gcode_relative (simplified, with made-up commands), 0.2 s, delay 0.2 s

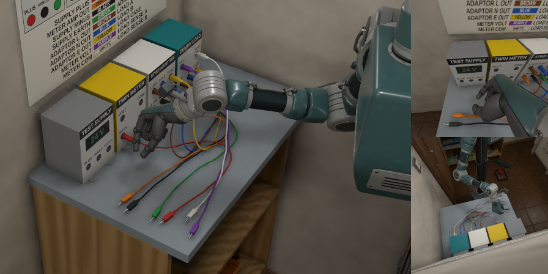R 538 -201 100, 28 48 -83, 75 -65 -12, 5, tips 15 32 124, 16 61 125, 6 44 73, -10 40 66, -21 39 59. Base. Camera 216 921 1104, 12 -76 -63, -98 -20 6

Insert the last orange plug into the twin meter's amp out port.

G91 G1 X-0.1 Y8.7 Z-23.6 A-0.8 B-1.1 C2.6 S7.0
M100 (thumb) -0.5 -3.6 0.7
M100 (index) -1.1 2.7 0.7
M100 (middle) 0.2 -0.3 1.6
